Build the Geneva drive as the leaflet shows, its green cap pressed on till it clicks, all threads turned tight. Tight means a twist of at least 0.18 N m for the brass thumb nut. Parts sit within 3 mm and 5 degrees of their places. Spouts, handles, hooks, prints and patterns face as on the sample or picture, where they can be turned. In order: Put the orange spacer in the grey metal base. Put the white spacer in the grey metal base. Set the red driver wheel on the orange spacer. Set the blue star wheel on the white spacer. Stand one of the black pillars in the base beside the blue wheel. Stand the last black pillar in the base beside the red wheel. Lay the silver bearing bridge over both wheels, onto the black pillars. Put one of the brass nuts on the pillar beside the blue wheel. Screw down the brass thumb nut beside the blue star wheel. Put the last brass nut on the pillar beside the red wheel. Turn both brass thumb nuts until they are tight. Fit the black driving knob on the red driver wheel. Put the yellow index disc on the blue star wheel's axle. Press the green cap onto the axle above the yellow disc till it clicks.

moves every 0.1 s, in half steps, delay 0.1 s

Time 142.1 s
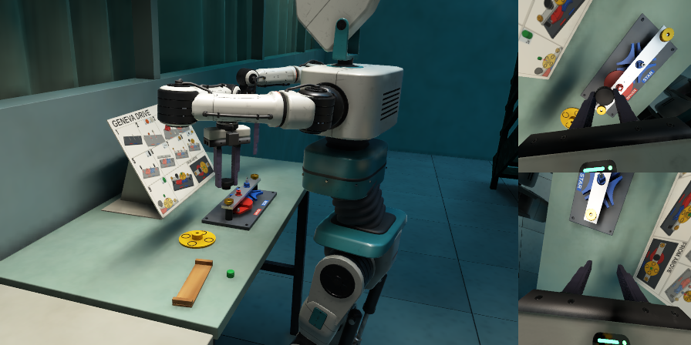C518 R495607633499600499401499512060e558539675 L486612561499600500587501549041e463540487

L533514520e494502534
L514512508e498500513
hold
hold
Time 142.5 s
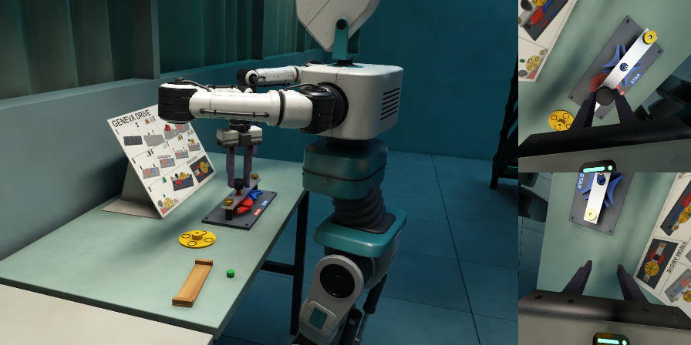C518 R495607633499600499401499512060e558539675 L493614564500600500587500549041e461540496

hold
L500502500
L500506500
L500512500
L500518500
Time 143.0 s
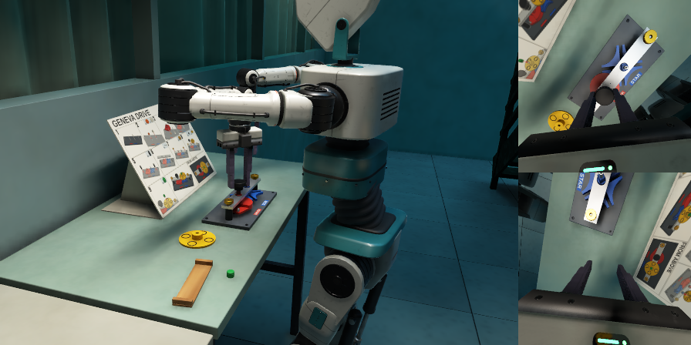C518 R495607633499600499401499512060e558539675 L493615564500600500587500549041e461541496

hold
L500510500
hold
hold
L500508500500486500500
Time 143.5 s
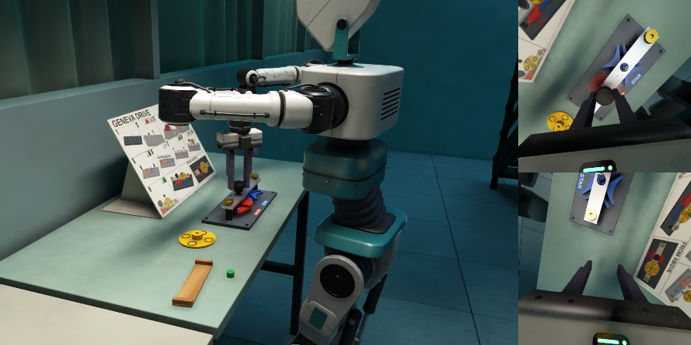C518 R495607633499600499401499512060e558539675 L493615564500600500587500549041e461541496

L500506500500474500500
L500506500500470500500
L501506502500470500500
L501506502500470500500
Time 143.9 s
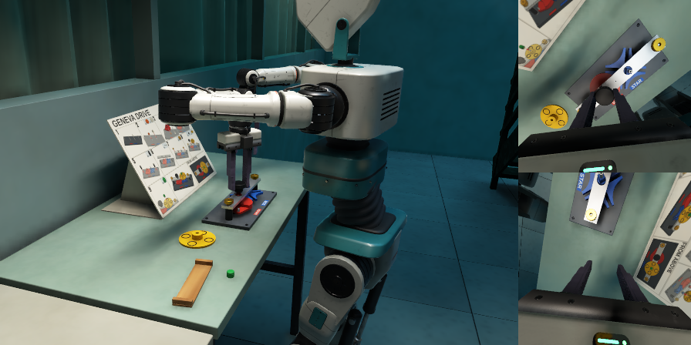C518 R495607633499600499401499512060e558539675 L493615564500600500577500564041e461542496

L501506502500470500500
L498506501500470500500
L498506501500470500500
L500506500500470500500
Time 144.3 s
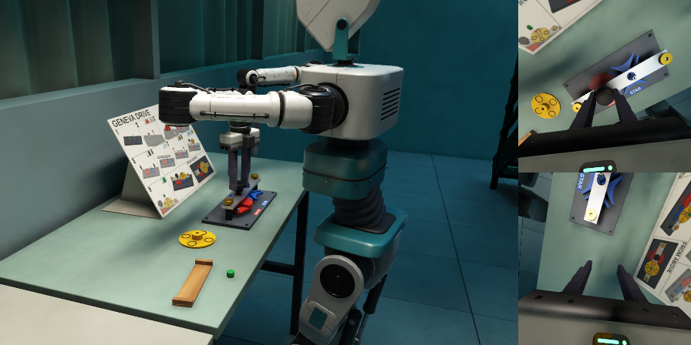C518 R495607633499600499401499512060e559539675 L493615565500600500559500581041e461542497

L499506498500472500500e501498502
L499506498500482500500
hold
hold
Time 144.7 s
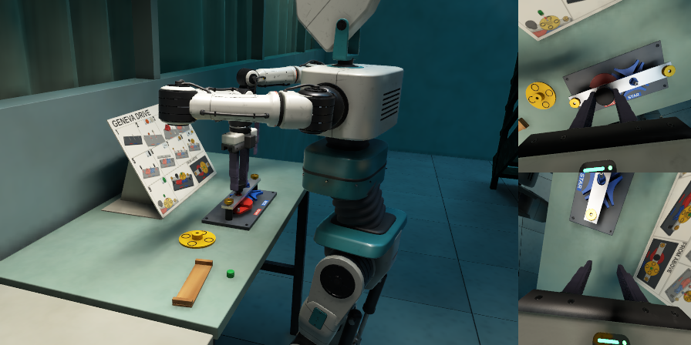C518 R495607633499600499401499512060e558539675 L493615565500600500547500588041e461542497

L502506499500486500500
L502506499500474500500
L502506499500470500500
L502506499500470500500
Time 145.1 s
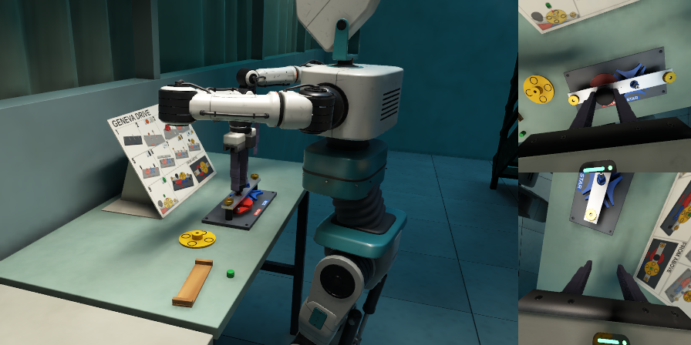C518 R495607633499600499401499512060e558539675 L493615565499600500536500593041e461542497

L502506499500470500500
L500506500500470500500
L500506500500470500500
L499506498500470500500
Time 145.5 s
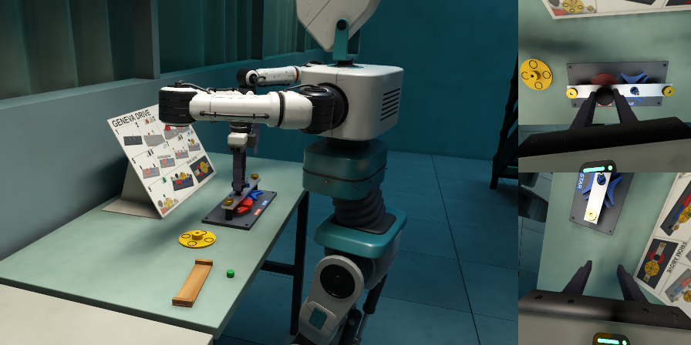C518 R495607633499600499401499512060e558539675 L493615565499600500514500599041e461542497

L499506498500470500500
L499506498499472498500
L500506500500482500500e499496498
L500506500500492500500
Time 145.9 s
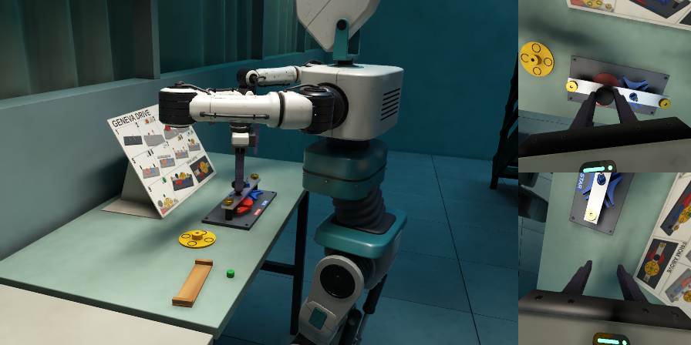C518 R495607633499600499401499512060e559539675 L493615565500600500494500600041e461543497

hold
hold
Re499506498 L500512500
L500520500
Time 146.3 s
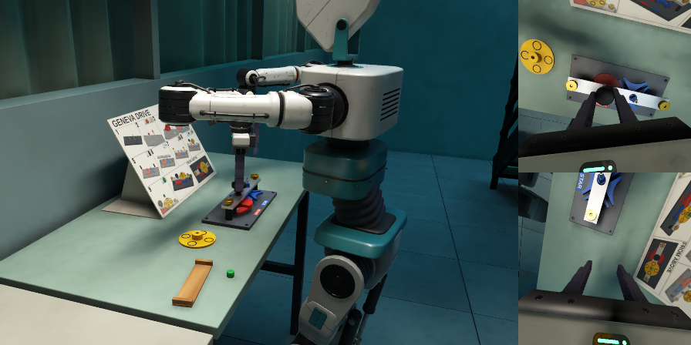C518 R495607633499600499401499512060e558539675 L493616565499600500492500600041e461542497

L499528498
L499534498
L499536498
hold
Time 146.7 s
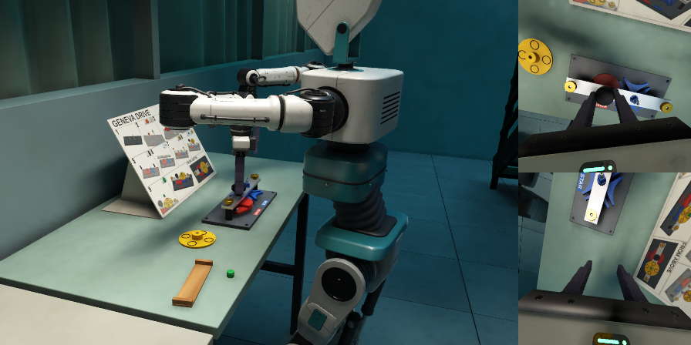C518 R495607633499600499401499512060e559540675 L493618565499600500492500600041e461544497

hold
hold
L500510500
L500504500
L500502500500494500500
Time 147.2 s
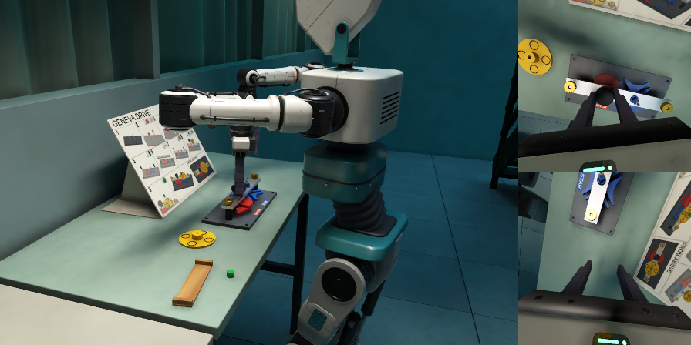C518 R495607633499600499401499512060e559540675 L493618565499600500492500600041e461545497

L500502500500490500500
L499502498500492500500
hold
hold
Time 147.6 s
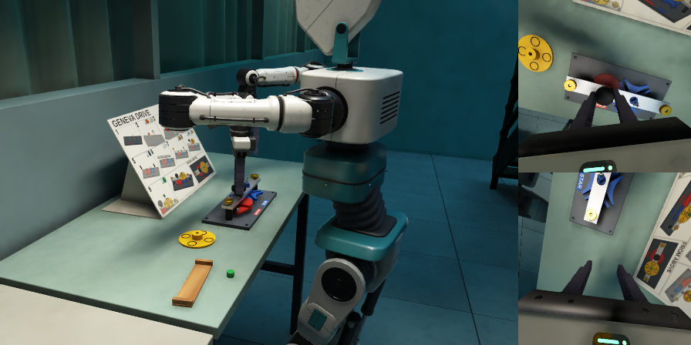C518 R495607633499600499401499512060e559540675 L493618565499600500487500599041e461545497

hold
L500502500500500500513
hold
hold
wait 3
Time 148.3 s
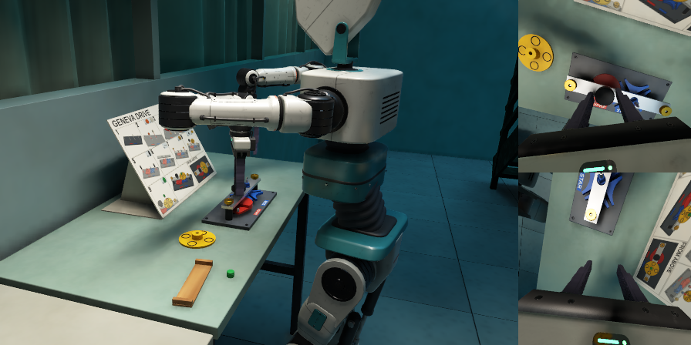C518 R495607633499600499401499512060e559540675 L493619565499600500487500599054e461545497

L498480501
L494446501500502500500
L478444483499506498500
L453476451499514498500
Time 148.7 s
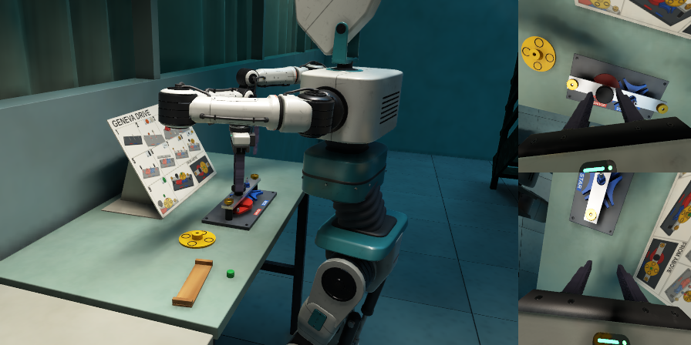C518 R495607633499600499401499512060e559540675 L492613565499600500487500599054e461542497

L439504420500514500500
L444518398500510500500e542510375
L453522390500506500500e557510373
L456522391498504501500
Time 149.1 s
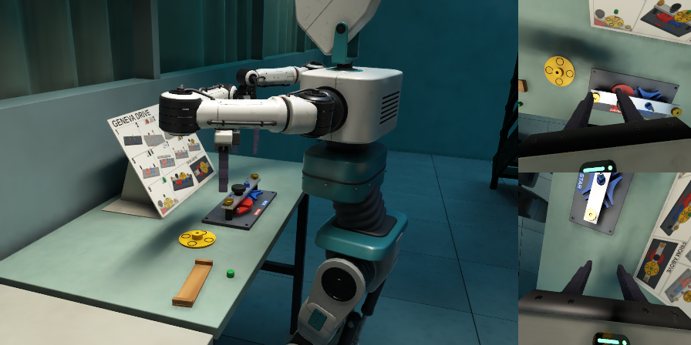C518 R495607633499600499401499512060e559539675 L480612546500600501497499600054e470543467

L456524391498504501497
L457526393498506501500
L463530410498504501500
L476536440
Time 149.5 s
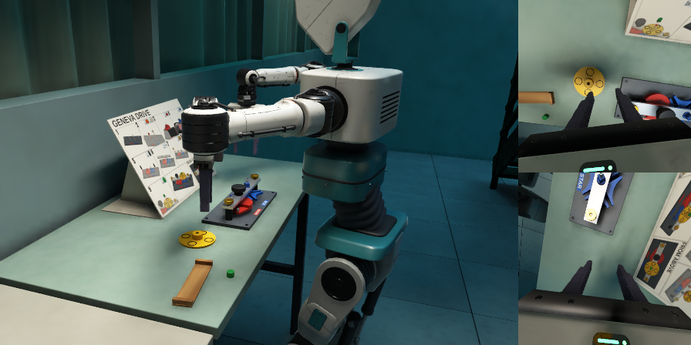C518 R495607633499600499401499512060e559540675 L471617525500600501500499600051e484546450

L487530470
L494514490
hold
hold
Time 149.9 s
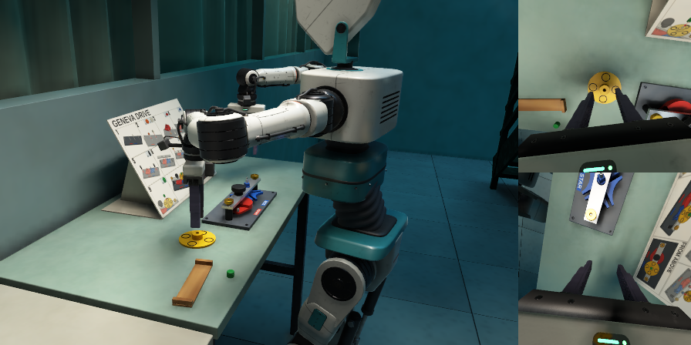C518 R495607633499600499401499512060e559540675 L468623516500600500501500600051e490547445

hold
hold
L500518500
L500536500
L500542500
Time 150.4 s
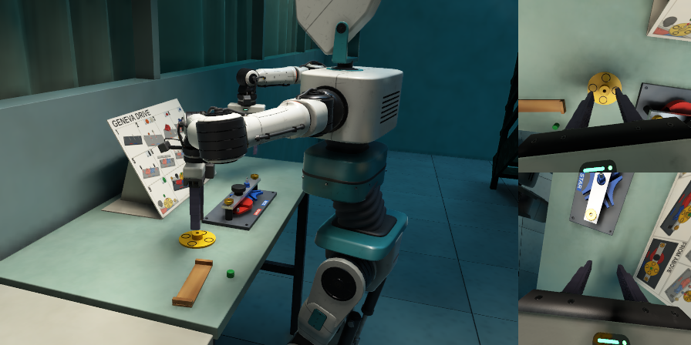C518 R495607633499600499401499512060e559539675 L468625516500600500501500600051e490547445

L500536500
L500526500
L500518500500500500460
L500508500500500500460
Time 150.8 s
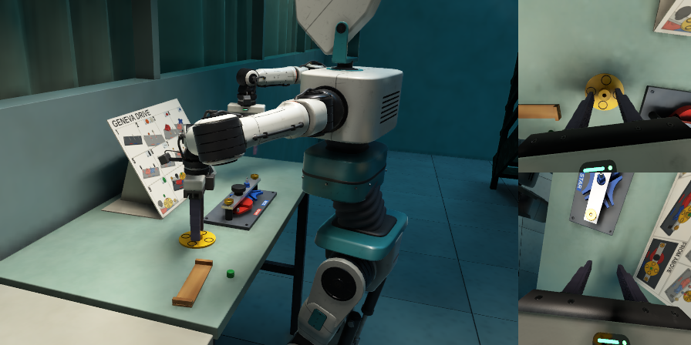C518 R495607633499600499401499512060e559539675 L468632516500600500501500600051e489548446

L500502500500500500460
hold
L500500500500500500466
hold
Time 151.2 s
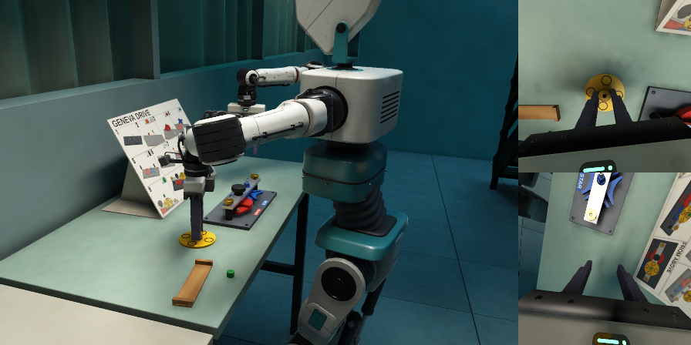C518 R495607633499600499401499512060e559539675 L468633516500600500501500600029e488548446

L501494502
L503468505
L505436513
L514422538
L524420567500502500500
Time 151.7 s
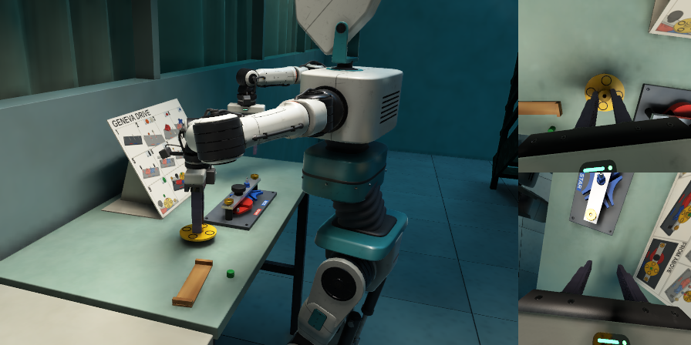C518 R495607633499600499401499512060e559540675 L468626518500600500501500600029e489547446

Re500502500 L531430587e432478570
L534442596e428468587
L539454600e431470599
L542462603
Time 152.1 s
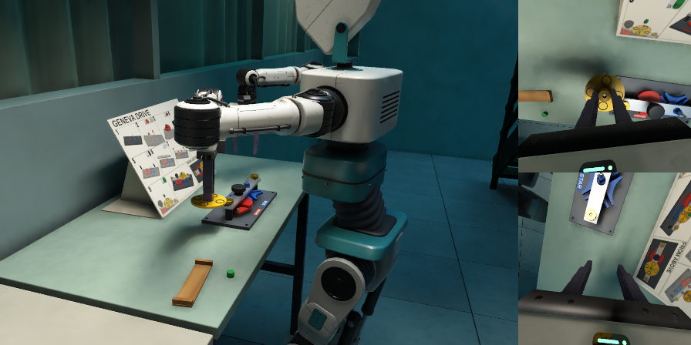C518 R495607633499600499401499512060e558540675 L475610535499600499501501600029e475543461

L548474604502502499500
L553484606
L553492606
L554498603
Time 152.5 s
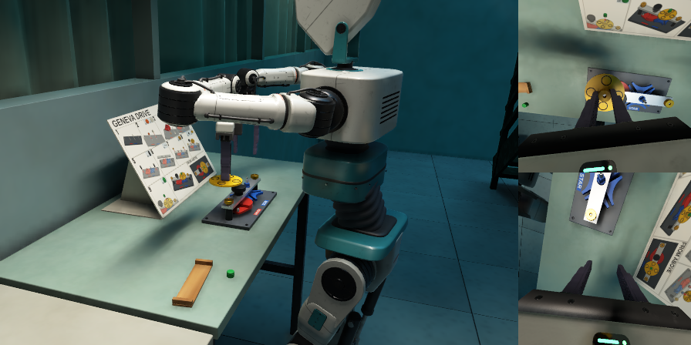C518 R495607633499600499401499512060e558540675 L487604561499600499502501600029e462538494

L552504595e495492617
L545508583502502499500e504494600
L532516558e505502567
L518522531
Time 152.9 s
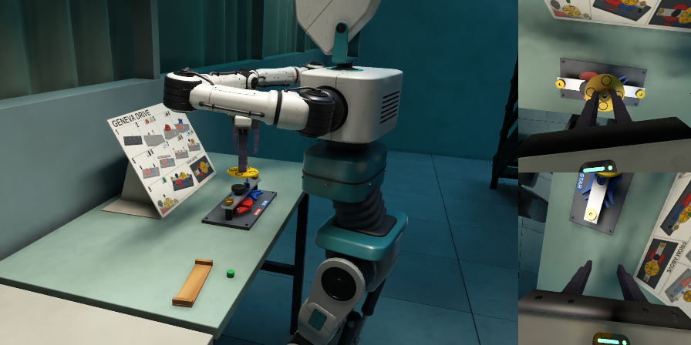C518 R495607634499600499401499512060e558540675 L496605579500600499503501600029e461536513

L505516513
hold
hold
hold
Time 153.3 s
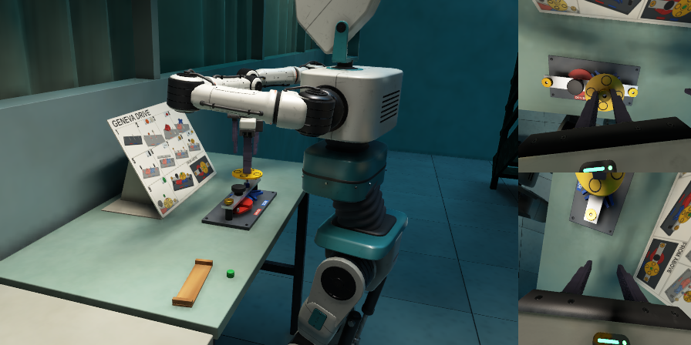C518 R495607633499600499401499512060e559540675 L499608584500600500503500600029e462538518

R500500500 L499500498
L501504497
L502514499
L500522500
L500526500
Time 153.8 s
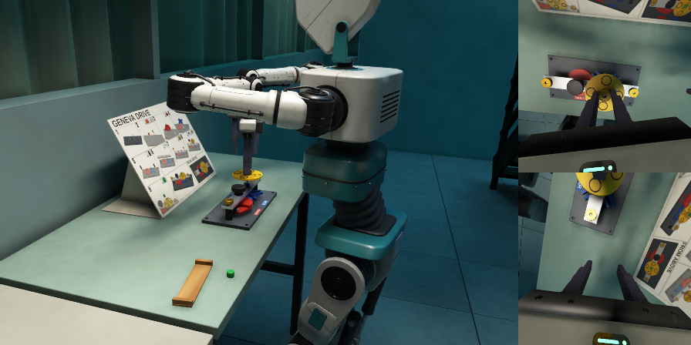C518 R495607633499600499401499512060e559540675 L499610583500600500503500600029e462539518

L500526500
L500522500
L500516500
L500508500
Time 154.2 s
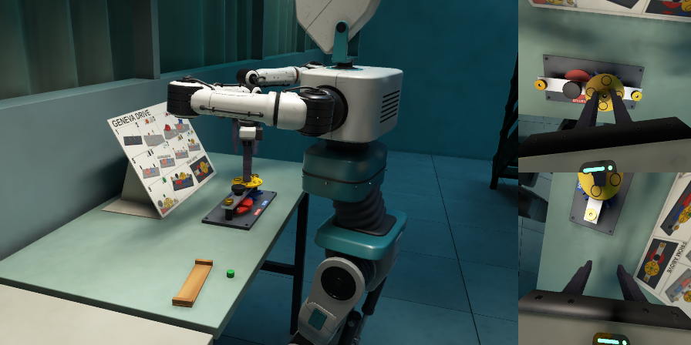C518 R495607633499600499401499512060e559540675 L499615583500600500503500600029e461542518

hold
hold
L500514500
L500522500
L499526498
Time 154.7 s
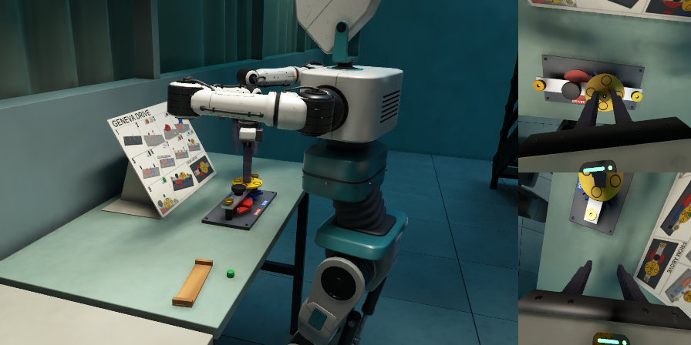C518 R495607633499600499401499512060e559540675 L499616583500600500503500600029e461542519

L500526500
hold
hold
hold
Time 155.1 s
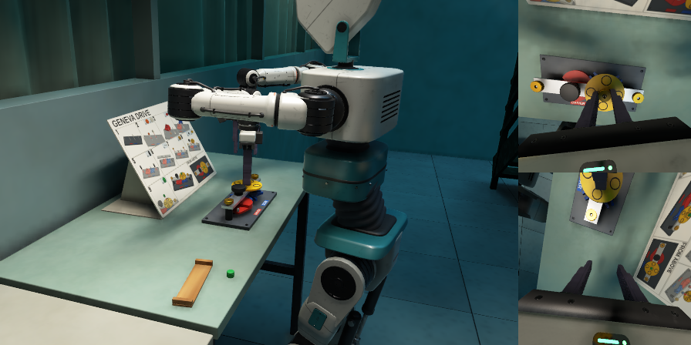C518 R495607633499600499401499512060e559540675 L499618583500600500503500600029e461543519

L500514500
L500508500
L500504500
L500502500500500500511
L502500499
hold
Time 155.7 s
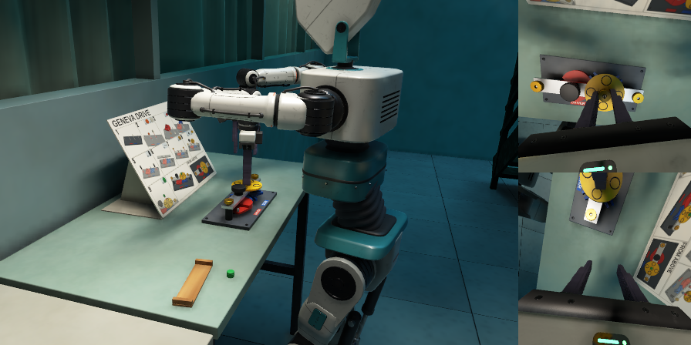C518 R495607633499600499401499512060e559540675 L499618583500600500503500600029e461543519

hold
hold
hold
L497494499
L496464498
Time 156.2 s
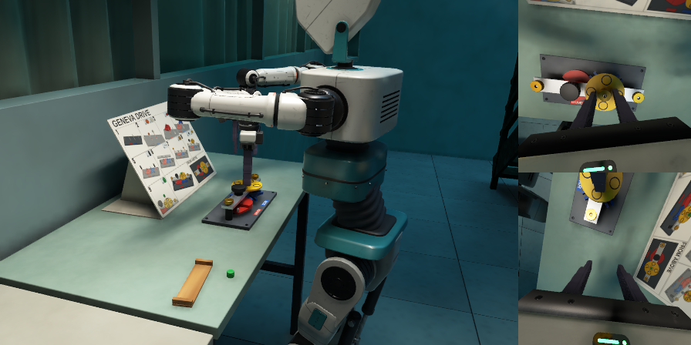C518 R495607633499600499401499512060e559540675 L499618583500600500503500600040e461543518

L494432490
L479426461501498497500e499458447
L463438429
L452462408500500496500
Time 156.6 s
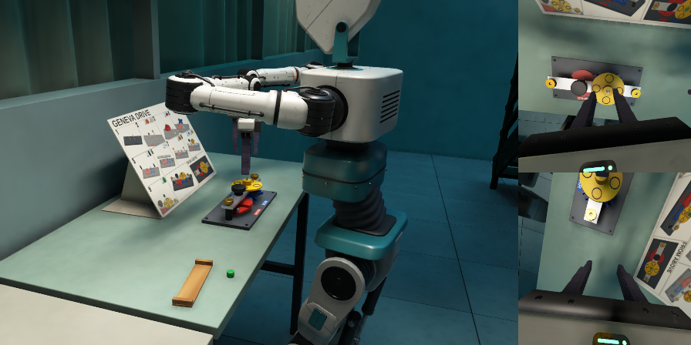C518 R495607634499600499401499512060e559540675 L495604577501600500502500600040e461536507

L447486399
L445500396497500495500
L447504394497500495500
L456508391498500497500
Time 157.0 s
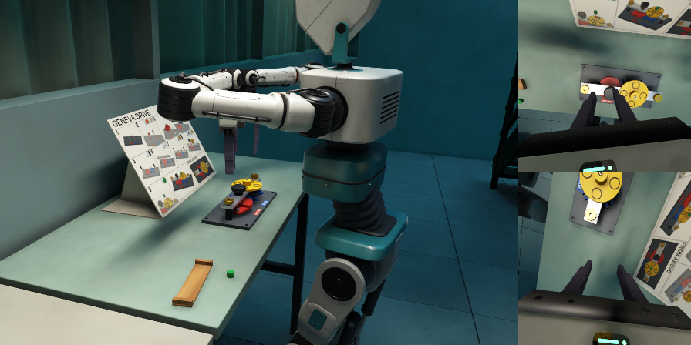C518 R495607633499600499401499512060e559540675 L485601558504600500502500600040e464538485

L469512386498500497500
L490518385498498497500
L509524385498498497500
L521528387
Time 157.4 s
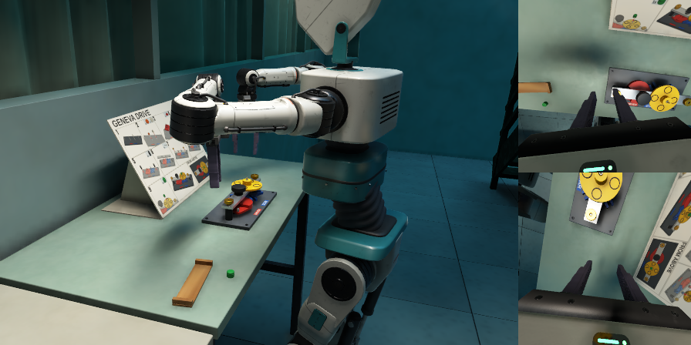C518 R495607633499600499401499512060e559540675 L478603533507600500502499600040e477543458

L529530388499500498500
L529530388498500497500
Re500498500 L529530388498500497500e635516434
L531530388498500497500e643514447
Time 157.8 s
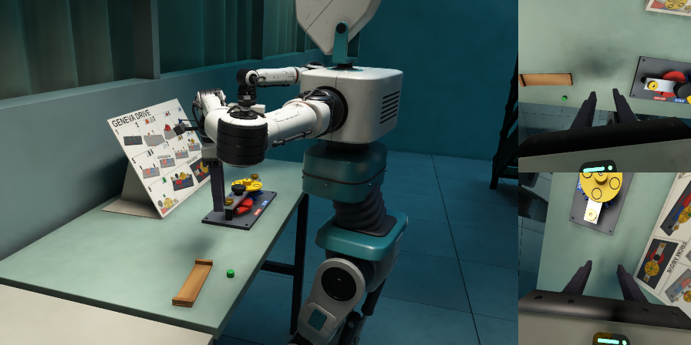C518 R495607633499600499401499512060e559540675 L484610508509600501502499600040e503546437

L530530389498498497500e644510463
L531532391498498497500e634502483
L527536400498500497500e615498494
L519538426e575496502
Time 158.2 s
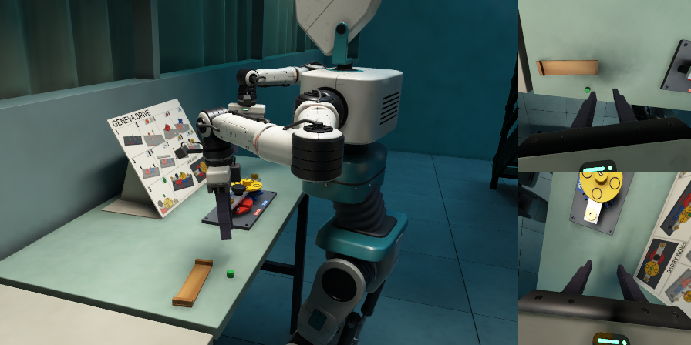C518 R495607633499600499401499512060e559539675 L492618481511599501501499600040e541548428

L511538456
L504524479
hold
hold
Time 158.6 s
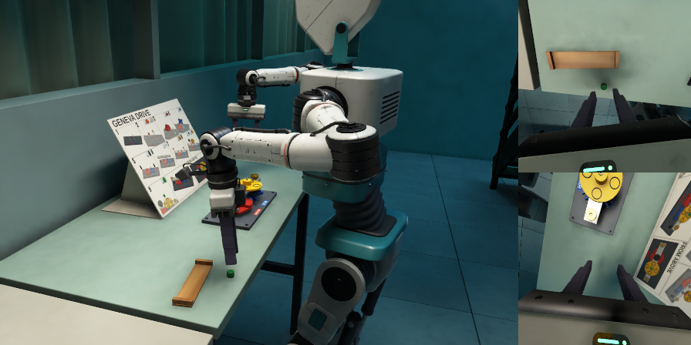C518 R495607633499600499401499512060e559540675 L494624472512599500501500600040e546548429

hold
hold
L500518500
L500538500
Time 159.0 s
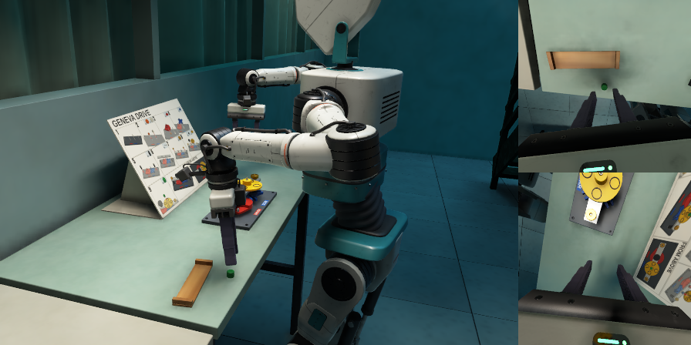C518 R495607633499600499401499512060e559540675 L494624472512599500501500600040e546548429

L500542500
L500536500
L500526500e496508500
L500516500500500500460
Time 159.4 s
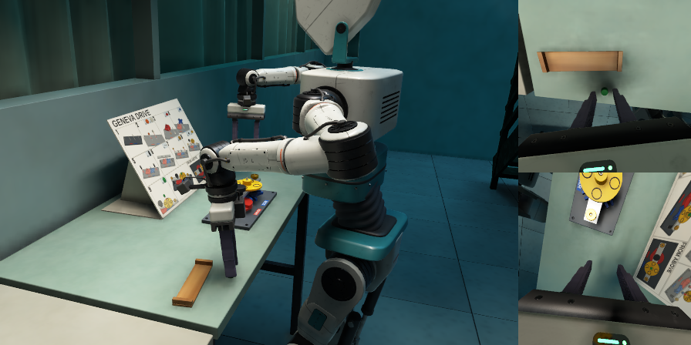C518 R495607633499600499401499512060e559540675 L494632472512599500501500600040e544547428

L500508500
hold
hold
hold
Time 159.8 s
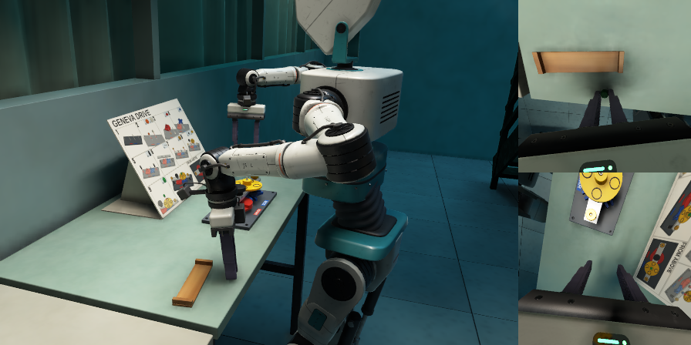C518 R495607633499600499401499512060e559540675 L494635472512599500501500600016e543548428

hold
L499494503
L497472514
L491450531
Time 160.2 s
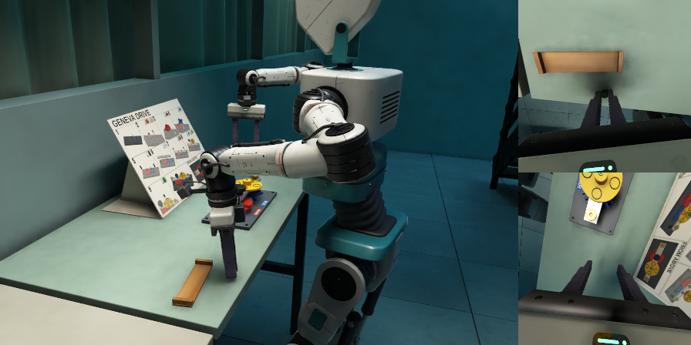C518 R495607633499600499401499512060e559540675 L494633473512599500501500600016e543548428

L484446563
L475452591e397508503
L472460605e370510517
L472464610
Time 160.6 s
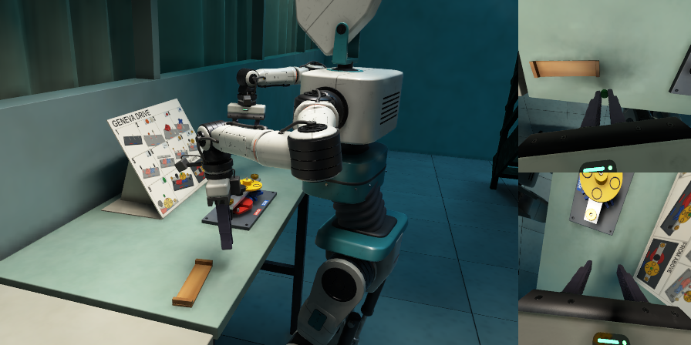C518 R495607633499600499401499512060e559540675 L489621492512599499501501600016e522549430

L471466608
L471466608
L470466611
L472466610
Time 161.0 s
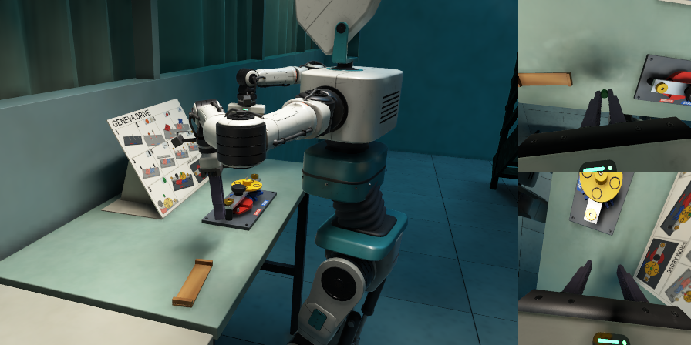C518 R495607633499600500401499512060e559540675 L483614512512599499501501600016e499547439

L476468612
L483470612
L502476613e427470604
L518484613
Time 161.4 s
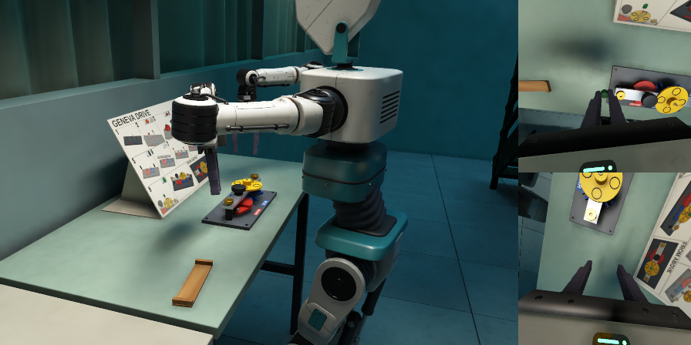C518 R495607633499600500401499512060e559540675 L479607540513599499501501600016e472540466

L535492610
L549498606
L555500604
L556500602
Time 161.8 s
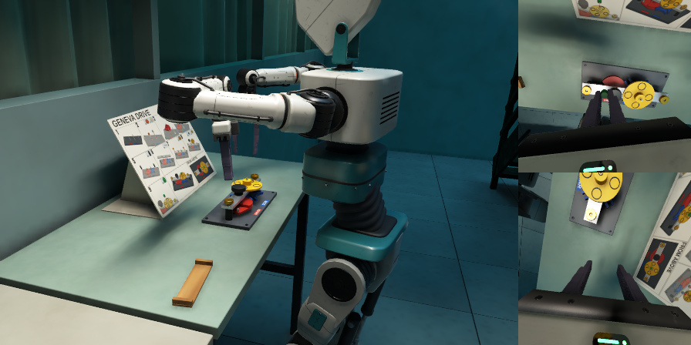C518 R495607633499600499401499512060e559540675 L487606561512599499501501600016e464537486

L553504594e491488606
L545508580
L531516556
L517524532
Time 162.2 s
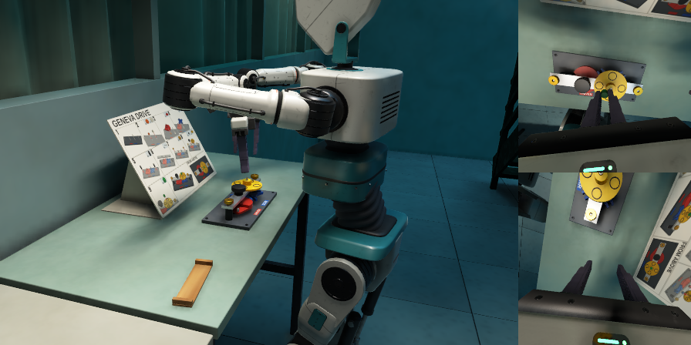C518 R495607634499600499401499512060e559540675 L498607581512599499501501600016e461535510

L505516513
hold
hold
hold
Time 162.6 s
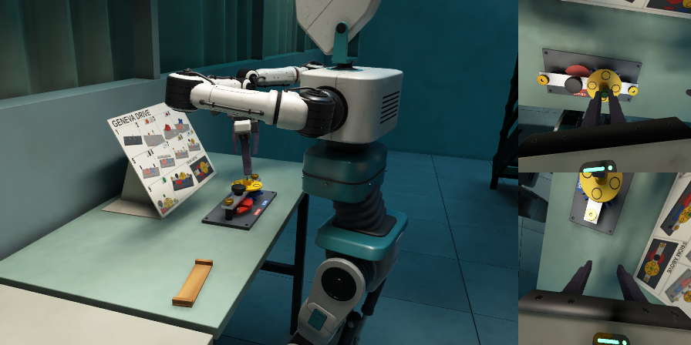C518 R495607633499600499401499512060e559540675 L500610583512599500501500600016e461537515

hold
L499502498
L499506498
L500510500
L500514500
L500516500
